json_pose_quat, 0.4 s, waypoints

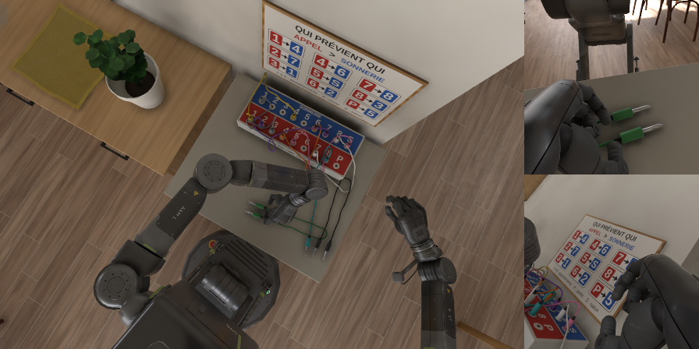R 611 -173 197, 33 73 -60, 25 55 80, 10, tips 17 29 106, 18 65 108, 6 43 74, -10 41 66, -21 39 60. L 384 85 27, -17 47 -86, 94 34 0, 11, tips 17 -28 106, 18 -66 108, 6 -44 74, -10 -40 66, -22 -39 60. Base. Camera 339 71 1050, 12 10 -99, 64 -77 0
{"right": {"position": [0.611, -0.173, 0.197], "rotation": [0.097, 0.190, 0.875, 0.436], "gripper": 0.010, "thumb": [0.017, 0.029, 0.106], "index": [0.018, 0.065, 0.108], "middle": [0.006, 0.043, 0.074], "ring": [-0.010, 0.041, 0.066], "little": [-0.021, 0.039, 0.060]}, "left": {"position": [0.384, 0.085, 0.027], "rotation": [0.214, -0.555, -0.790, -0.150], "gripper": 0.011, "thumb": [0.017, -0.028, 0.106], "index": [0.018, -0.066, 0.108], "middle": [0.006, -0.044, 0.074], "ring": [-0.010, -0.040, 0.066], "little": [-0.022, -0.039, 0.060]}, "base": [0.000, 0.000, 0.000]}

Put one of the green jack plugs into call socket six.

{"right": {"rotation": [0.097, 0.190, 0.875, 0.435], "gripper": 0.011, "index": [0.017, 0.065, 0.108], "ring": [-0.010, 0.041, 0.065], "little": [-0.022, 0.039, 0.059]}, "left": {"position": [0.382, 0.108, 0.005], "rotation": [0.214, -0.557, -0.788, -0.150], "thumb": [0.018, -0.028, 0.106], "little": [-0.021, -0.039, 0.059]}}
